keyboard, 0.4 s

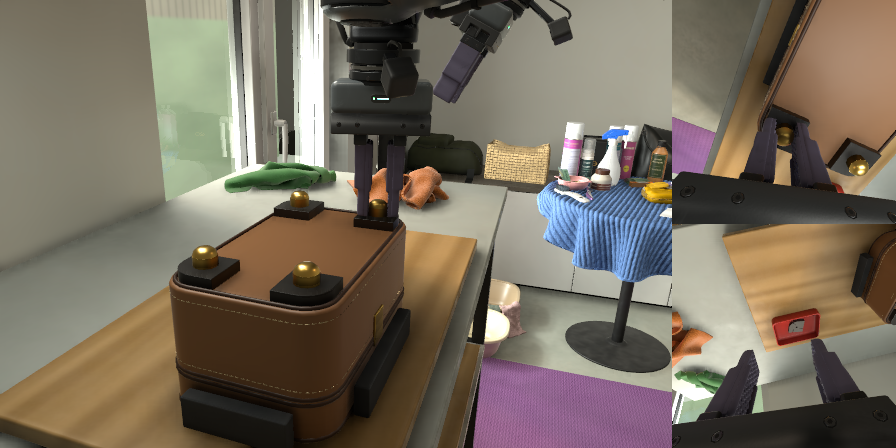R 156 71 776, -47 88 5, -31 -11 -94, 56. L 45 162 543, 0 100 0, -99 0 11, 19. Base. Camera 319, 0 33 95, 100 0 0

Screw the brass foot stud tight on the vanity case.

L> e46 x10
